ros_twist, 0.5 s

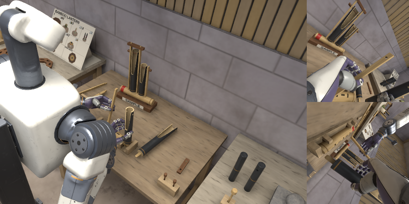R 426 -52 200, 97 -23 -1, 22 97 -5, 32, tips 17 24 126, 21 72 127, 3 71 127, -12 80 122, -28 82 109. L 481 109 204, 11 -99 -9, -99 -12 8, 12, tips 16 -33 124, 21 -60 126, 4 -59 125, -12 -68 122, -28 -70 109. Base. Camera -249 -607 1133, 64 41 -65, 61 -79 10

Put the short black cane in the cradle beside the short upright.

right_twist: {linear: {x: -0.001, y: 0.000, z: 0.000}, angular: {x: 0.00, y: 0.00, z: 0.00}}
right_gripper: {position: 0.017}
right_thumb: {thumb_x: 0.000, thumb_y: 0.000, thumb_z: 0.000}
right_index: {index_x: 0.000, index_y: 0.000, index_z: 0.000}
right_middle: {middle_x: 0.000, middle_y: 0.000, middle_z: 0.000}
right_ring: {ring_x: 0.000, ring_y: 0.000, ring_z: 0.000}
right_little: {little_x: 0.000, little_y: 0.000, little_z: 0.000}
left_twist: {linear: {x: -0.009, y: -0.133, z: -0.015}, angular: {x: -0.20, y: -0.20, z: -0.20}}
left_gripper: {position: 0.000}
left_thumb: {thumb_x: 0.000, thumb_y: 0.000, thumb_z: 0.000}
left_index: {index_x: 0.000, index_y: 0.000, index_z: 0.000}
left_middle: {middle_x: 0.000, middle_y: 0.000, middle_z: 0.000}
left_ring: {ring_x: 0.000, ring_y: 0.000, ring_z: 0.000}
left_little: {little_x: 0.000, little_y: 0.000, little_z: 0.000}
cmd_vel: {linear: {x: 0.000, y: 0.000}, angular: {z: 0.000}}
